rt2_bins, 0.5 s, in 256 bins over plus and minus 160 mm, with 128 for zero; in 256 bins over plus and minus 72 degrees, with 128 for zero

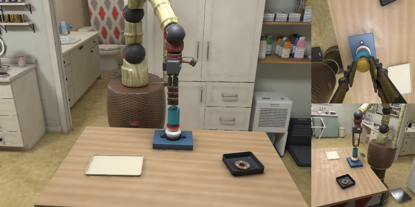R 504 215 1084, 0 0 -100, 98 -17 0, 34. Base. Camera 1662 164 1545, -92 -2 -39, -2 100 -1

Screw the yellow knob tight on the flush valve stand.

0 128 128 128 128 128 110 162 128 128 128
